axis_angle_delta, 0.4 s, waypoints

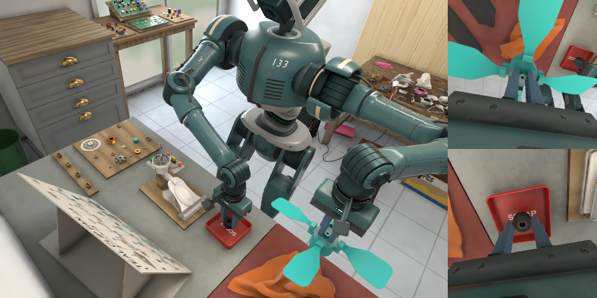R 389 154 854, 0 1 -100, 2 -100 -1, 33. L 387 414 1076, 0 -1 -100, 2 -100 1, 13. Base. Camera 821 459 1615, -58 -47 -67, -68 73 7

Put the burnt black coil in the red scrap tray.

right position: 0.0 0.0 -2.5; rotation: 0.39 -0.90 0.17 0.1; gripper: 0.0
left position: 0.0 0.0 0.0; gripper: 0.0
base: 0.0 0.0 0.0
